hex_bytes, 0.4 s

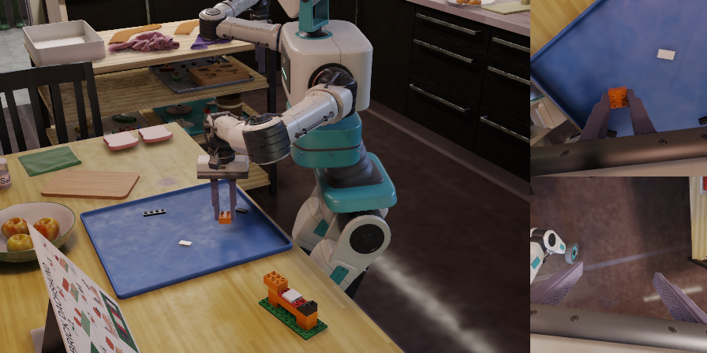R -30 705 2265, 0 100 0, -9 0 100, 128. L -120 861 1443, -1 100 0, -100 -1 1, 30. Base. Camera 1682, -1 46 89, 100 2 0

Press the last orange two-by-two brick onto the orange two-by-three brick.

800800800800800800000BB965B68480680E5DEFFF800800800
